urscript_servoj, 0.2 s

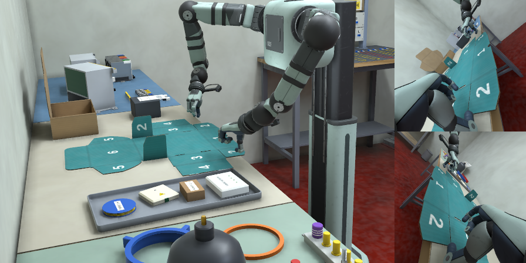R joints 105 26 -20 116 -68 5 -101, 375 -194 33, 15 27 -95, 48 82 31, 32, tips 12 9 91, 13 70 91, 5 37 62, -9 34 55. L joints 106 62 15 119 -21 -4 -115, 382 191 29, 16 -27 -95, -47 82 -31, 31, tips 13 -9 91, 13 -70 92, 5 -36 62, -8 -34 56. Torso joints 775. Base. Camera 871 1570 537, -26 -92 -29, -96 29 -5
servoj([1.8301, 0.4458, -0.3471, 2.0315, -1.1954, 0.0836, -1.7669]) # right
rq_move(155) # right
set_thumb([0.012, 0.009, 0.091]) # right
set_index([0.013, 0.070, 0.091]) # right
set_middle([0.005, 0.037, 0.062]) # right
set_ring([-0.009, 0.034, 0.055]) # right
servoj([1.8484, 1.0776, 0.2646, 2.0739, -0.3664, -0.0667, -2.0145]) # left
rq_move(156) # left
set_thumb([0.013, -0.009, 0.091]) # left
set_index([0.013, -0.070, 0.092]) # left
set_middle([0.005, -0.036, 0.062]) # left
set_ring([-0.008, -0.034, 0.056]) # left
set_torso([0.775])
set_base([0.000, 0.000, 0.0000])

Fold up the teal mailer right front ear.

servoj([1.7854, 0.4534, -0.3219, 2.0099, -1.1947, 0.1045, -1.7759]) # right
rq_move(154) # right
set_index([0.012, 0.070, 0.092]) # right
set_middle([0.005, 0.036, 0.063]) # right
servoj([1.7903, 1.0503, 0.2871, 2.0359, -0.3967, -0.0756, -2.0144]) # left
set_middle([0.005, -0.036, 0.063]) # left
set_base([0.000, 0.000, 0.0002])
